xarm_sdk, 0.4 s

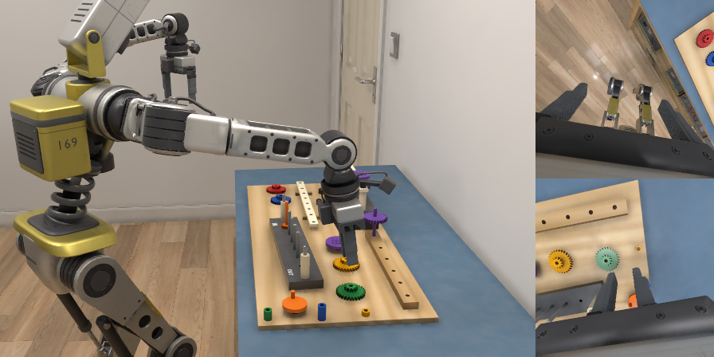R 178 -685 124, 12 -9 -99, -62 -79 0, 25. L 387 116 290, 0 0 -100, 0 -100 0, 110. Base. Camera -598 -1260 610, 66 67 -33, 71 -70 -1
right.set_servo_cartesian([177.6, -684.7, 124.3, -179.8, -8.8, -38.0])
right.set_gripper_position(195)
left.set_servo_cartesian([386.8, 115.6, 290.2, 180.0, 0.0, 0.1])
left.set_gripper_position(850)
base.move(0.0, 0.0, 0.0)

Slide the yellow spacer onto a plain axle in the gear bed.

right.set_servo_cartesian([178.7, -725.5, 77.4, -180.0, -10.1, -38.0])
left.set_servo_cartesian([386.8, 115.6, 290.3, 180.0, 0.0, 0.1])
